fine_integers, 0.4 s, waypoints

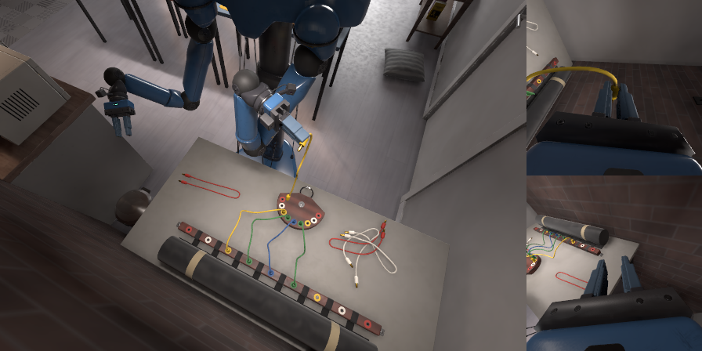R 514 -369 304, 74 52 -42, 57 -82 0, 27. L 418 312 565, 38 92 -11, 20 3 98, 14. Base. Camera 775 378 1080, -38 -20 -90, -43 90 -1
51377,-36863,30450,-22948,-7218,-14608,2743,41756,31182,56496,6181,21455,19920,1446,0,0,0

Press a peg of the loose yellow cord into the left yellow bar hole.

51376,-36842,30453,-22954,-7218,-14608,2743,36414,45809,53286,2052,23268,24256,41,-6,-15,-3
